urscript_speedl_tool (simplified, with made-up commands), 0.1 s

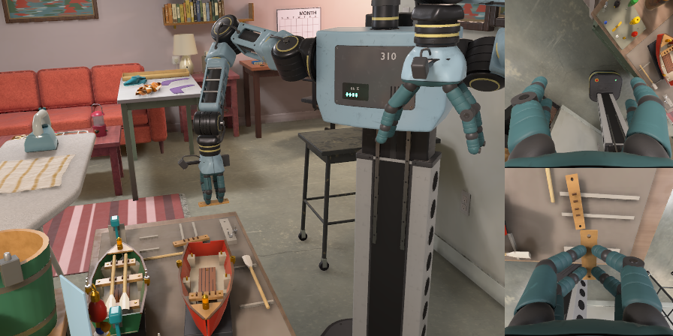R -136 545 1352, 0 100 0, -27 0 96, 6, tips 19 -11 130, 19 12 130, -19 11 130, -19 -11 131. L 254 209 727, 0 100 0, -84 0 54, 112, tips 19 66 131, 19 -66 131, -19 -66 131, -19 66 131. Base. Camera 678, -1 32 95, 100 4 0

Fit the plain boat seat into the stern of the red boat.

right: speedl(in_tool([0.059, -0.213, -0.030, 0.03, 0.01, 0.18]), a=5)
right: rq_move(255)
right: set_thumb([0.000, 0.000, 0.000])
right: set_index([0.000, 0.000, 0.000])
right: set_middle([0.000, 0.000, 0.000])
right: set_ring([0.000, 0.000, 0.000])
left: speedl(in_tool([0.000, 0.000, 0.000, 0.00, 0.00, 0.00]), a=5)
left: rq_move(0)
left: set_thumb([0.000, 0.000, 0.000])
left: set_index([0.000, 0.000, 0.000])
left: set_middle([0.000, 0.000, 0.000])
left: set_ring([0.000, 0.000, 0.000])
set_base([0.000, 0.000, 0.00])
